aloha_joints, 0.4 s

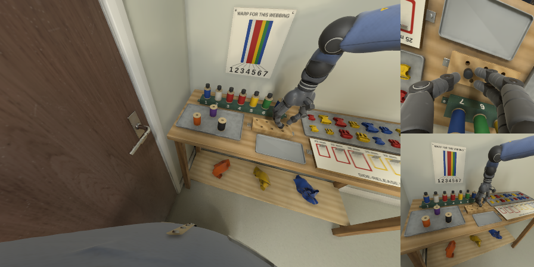R joints 124 39 -126 113 -67 19 56, 711 -240 69, -1 1 -100, -23 97 1, 28, tips 0 -26 176, 15 25 178, -15 25 178. Torso joints 590. Base. Camera 131 16 542, 63 19 -76, 28 -96 0
[2.159, 0.679, -2.207, 1.972, -1.176, 0.325, 0.977, 0.19, 0.000, -0.026, 0.176, 0.015, 0.025, 0.178, -0.015, 0.025, 0.178, 0.590, 0.000, 0.000, 0.000]

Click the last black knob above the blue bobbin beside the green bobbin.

[2.134, 0.682, -2.209, 1.974, -1.164, 0.297, 0.979, 0.11, 0.000, -0.020, 0.176, 0.015, 0.018, 0.178, -0.015, 0.019, 0.178, 0.590, 0.000, 0.000, 0.000]
